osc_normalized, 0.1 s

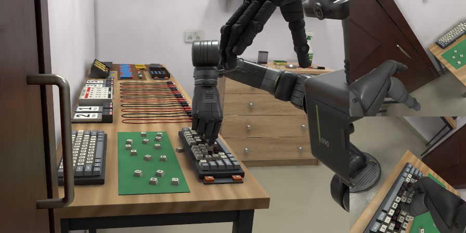R 425 -99 56, -1 -29 -96, 5 95 -29, 11, tips 15 28 124, 15 64 125, 7 44 74, -9 40 66, -21 39 59. L 462 299 320, 0 0 -100, -100 0 0, 96, tips 15 12 123, 21 -106 124, 4 -106 125, -13 -107 122, -28 -104 102. Base. Camera 678 793 387, -17 -94 -29, -99 16 4

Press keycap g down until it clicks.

[0.004, -0.001, 0.043, 0.040, 0.006, 0.000, 0.74, 0.000, 0.000, 0.000, -0.004, 0.010, 0.003, 0.000, 0.000, 0.000, 0.000, 0.000, 0.000, 0.000, 0.000, 0.000, 0.000, 0.000, 0.000, 0.000, 0.000, 0.000, -1.00, 0.000, 0.000, 0.000, 0.000, 0.000, 0.000, 0.000, 0.000, 0.000, 0.000, 0.000, 0.000, 0.000, 0.000, 0.000, 0.000, 0.000, 0.000]
